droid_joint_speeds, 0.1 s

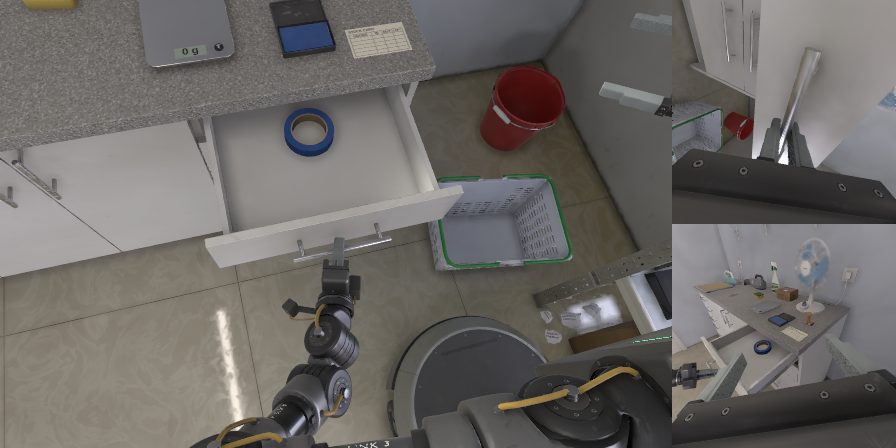R joints 92 24 -49 136 -84 -36 -44, 506 -14 399, 69 67 -26, 72 -66 19, 110. L joints 40 85 -106 127 43 -13 -28, 430 397 33, 88 -32 -35, 37 0 93, 12. Torso joints 632. Camera 190 528 860, 33 -15 -93, -25 -97 7

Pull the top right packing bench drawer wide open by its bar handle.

[-0.01, 0.00, 0.00, 0.00, 0.01, 0.00, -0.01, 0.00, -0.60, 0.16, -0.36, 0.34, 0.76, 0.40, -0.60, 1.00, 0.000]
